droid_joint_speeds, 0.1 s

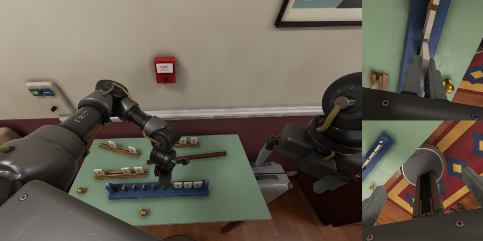R joints 141 23 -112 138 -54 30 -144, 362 -151 469, 0 0 -100, -18 -98 0, 110. L joints 79 24 -115 124 -71 -24 119, 368 178 132, -1 0 -100, -93 -37 1, 7. Torso joints 909. Head 20 45. Camera 145 28 788, 66 24 -71, 34 -94 0

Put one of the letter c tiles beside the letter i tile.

[0.01, 0.01, 0.00, 0.02, 0.00, 0.00, 0.01, 0.00, 0.00, 0.00, 0.00, 0.01, 0.00, -0.01, 0.00, 1.00, 0.000, 0.00, 0.00]
